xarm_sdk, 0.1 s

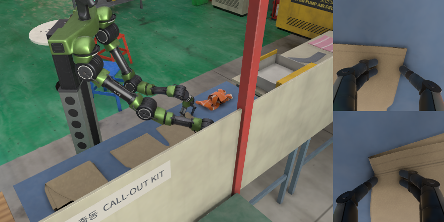R 761 -274 18, 0 0 -100, -87 -49 0, 45, tips 0 -32 146, 12 31 147, -12 31 147. L 597 84 18, 0 0 -100, 78 63 0, 46, tips 0 32 145, 12 -31 146, -12 -31 146. Base. Camera 606 -1665 1367, -7 80 -60, 100 6 -4
right.set_servo_cartesian([760.8, -273.6, 18.4, 179.9, -0.1, -60.6])
right.set_gripper_position(306)
right.move_thumb(0.0, -31.8, 145.6)
right.move_index(11.5, 30.7, 146.6)
right.move_middle(-11.5, 30.7, 146.6)
left.set_servo_cartesian([597.5, 84.0, 17.7, -179.8, -0.1, 129.2])
left.set_gripper_position(307)
left.move_thumb(0.0, 32.0, 145.4)
left.move_index(11.5, -30.7, 146.3)
left.move_middle(-11.5, -30.7, 146.2)
base.move(0.0, 0.0, 0.0)

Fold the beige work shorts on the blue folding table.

right.set_servo_cartesian([760.5, -273.9, 14.0, 179.8, 0.0, -60.5])
right.set_gripper_position(308)
right.move_thumb(0.0, -32.2, 146.1)
right.move_index(11.5, 30.7, 146.7)
right.move_middle(-11.5, 30.7, 146.7)
left.set_servo_cartesian([597.4, 84.5, 14.0, -180.2, -0.2, 129.2])
left.set_gripper_position(310)
left.move_thumb(0.0, 32.2, 145.4)
left.move_index(11.5, -31.2, 146.8)
left.move_middle(-11.5, -31.2, 146.8)
base.move(0.0, -0.1, 0.0)
